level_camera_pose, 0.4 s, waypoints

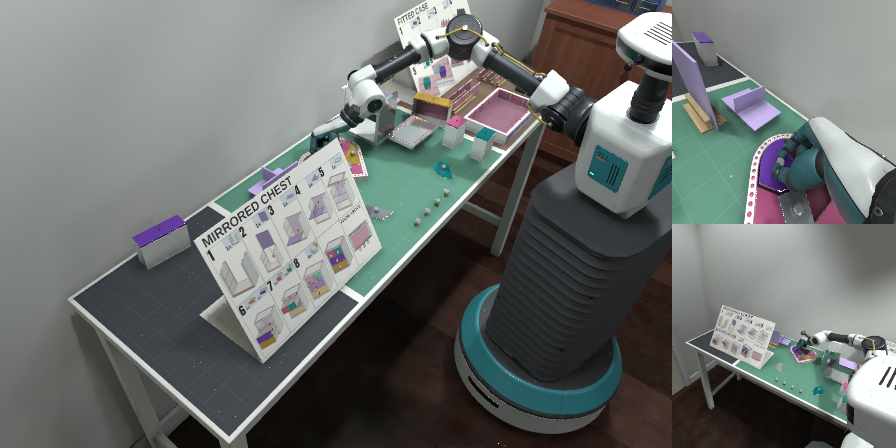R -14 961 1221, -10 91 -41, -97 0 24, 2, tips 16 34 124, 16 59 125, 7 45 64, -10 43 57, -22 42 52. Base. Camera 997, 2 70 71, 100 -3 0
R496740555490591459403500524002t500500500i500500500m500500500r500500500l500500500 B500500500

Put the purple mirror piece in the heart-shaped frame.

R497741555490590459403500524000t500506498i501494498r500500499l501500499
